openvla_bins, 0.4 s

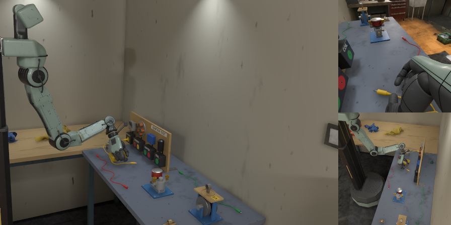R -264 293 2044, 49 79 36, -3 43 -90, 11, tips 22 35 129, 23 78 131, 8 52 90, -13 48 80. Base. Camera 830, 7 -97 -24

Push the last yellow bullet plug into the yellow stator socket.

151 148 134 120 131 145 24 128 128 128 128 128 128 128 128 128 128 128 128 128 128 128
